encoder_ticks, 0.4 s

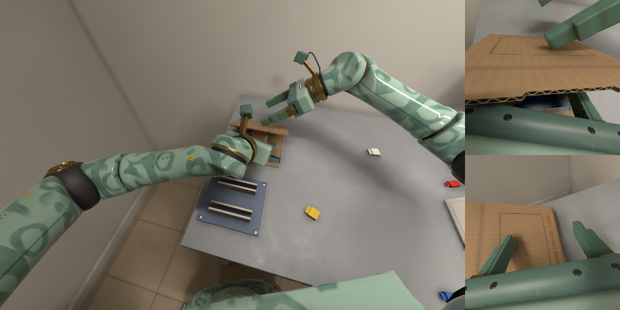R joints 69 53 -53 97 -97 71 -51, 579 -177 91, 24 74 -63, 90 -41 -14, 90. L joints 74 8 -84 107 41 -83 -94, 510 -136 42, 63 -50 -59, -62 -79 1, 77. Torso joints 223. Base. Head -9 53. Camera 189 -11 428, 59 -9 -80, -15 -99 0
2836,2648,1444,3155,946,2853,1466,90,2895,2137,1092,3260,2515,1105,974,77,223,0,0,2048,1950,2655

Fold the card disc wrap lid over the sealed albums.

2836,2649,1444,3158,943,2849,1471,90,2899,2152,1107,3308,2551,1057,1000,80,223,0,0,2048,1951,2655
